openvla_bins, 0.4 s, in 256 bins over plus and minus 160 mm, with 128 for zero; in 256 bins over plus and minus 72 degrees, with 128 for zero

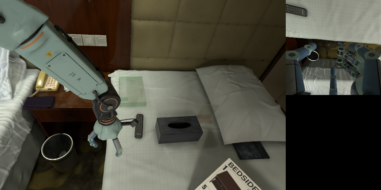R -125 183 646, -7 72 70, -36 63 -69, 93, tips 0 -58 147, 46 26 147, -46 26 147. Base. Camera 1444, 7 -70 -71

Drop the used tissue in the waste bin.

97 70 182 131 95 94 169 128 128 128 138 133 129 118 133 129 128 128 128
